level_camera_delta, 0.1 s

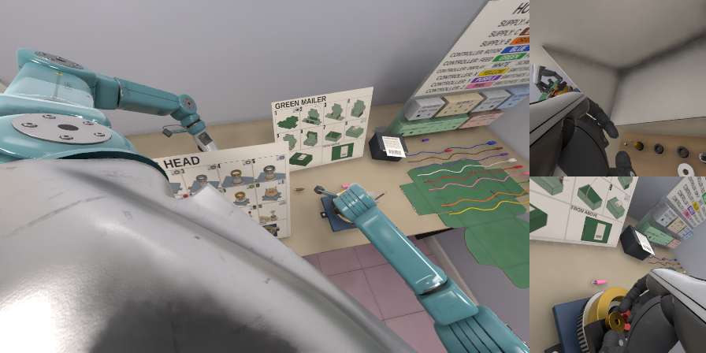R 273 573 245, 1 100 0, 73 0 69, 16, tips 17 25 107, 17 69 108, 6 44 74. L -201 568 415, 0 100 0, -75 0 66, 11, tips 17 -28 107, 18 -66 107, 6 -44 74. Base. Head 39 58. Camera 674, 0 85 53, 100 0 0

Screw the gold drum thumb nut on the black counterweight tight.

R501500501500443500501t500500500i500500500m500500500 L500500500500500500501t500500500i500500500m499500500 B500500500
